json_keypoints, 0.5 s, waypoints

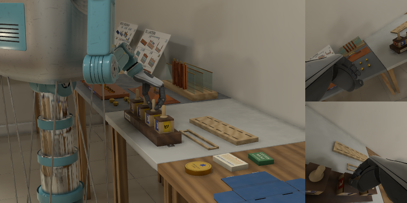R 260 -246 103, 0 -2 -100, 50 -87 2, 2, tips 18 37 124, 20 53 124, 4 55 125. L 338 285 217, 0 -15 -99, -94 34 -5, 12, tips 15 -33 124, 21 -60 126, 4 -61 125. Base. Camera -1142 -1380 553, 75 61 -23, 63 -78 -3
{"right": {"points": [260.2, -243.2, 223.3, 254.8, -236.0, 103.1, 266.0, -255.4, 103.5], "thumb": [17.7, 36.9, 123.6], "index": [20.2, 53.2, 124.0], "middle": [3.5, 55.4, 125.0]}, "left": {"points": [337.4, 303.4, 335.8, 322.4, 290.6, 216.3, 352.8, 279.6, 218.1], "thumb": [15.2, -33.2, 124.2], "index": [21.3, -60.4, 125.6], "middle": [4.4, -60.6, 125.0]}, "base": [0.0, 0.0, 0.000]}

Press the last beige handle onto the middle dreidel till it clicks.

{"right": {"points": [259.9, -242.8, 232.3, 250.4, -227.3, 111.9, 270.7, -263.5, 112.8], "thumb": [16.5, 23.8, 123.9], "index": [20.3, 67.4, 125.1], "middle": [3.4, 68.9, 124.3]}, "left": {"points": [337.5, 303.3, 336.0, 322.7, 290.6, 216.6, 352.6, 279.7, 218.3], "thumb": [15.3, -32.7, 124.2], "index": [21.3, -61.1, 125.6], "middle": [4.4, -60.7, 125.0]}, "base": [0.0, -0.1, -0.001]}
